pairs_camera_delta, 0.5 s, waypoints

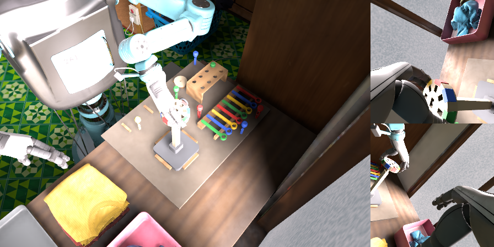R -338 90 688, 32 53 78, 94 -8 -33, 96, tips 15 -12 123, 21 106 124, 4 106 125. L -37 -33 866, 32 36 88, -41 -78 47, 81, tips 16 1 124, 21 -94 125, 4 -95 125. Base. Camera 991, 2 -53 -85

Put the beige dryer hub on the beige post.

R: position x=+1 y=+0 z=+0 middle middle_x=+0 middle_y=+0 middle_z=+0 | L: position x=+0 y=+14 z=+22 rotation rx=-0.1 ry=-0.7 rz=-1.1 grip=-15 thumb thumb_x=+0 thumb_y=-21 thumb_z=+1 index index_x=+0 index_y=+14 index_z=+1 middle middle_x=+0 middle_y=+7 middle_z=+0 | base forward=+0 left=+0 turn_left=+0.0
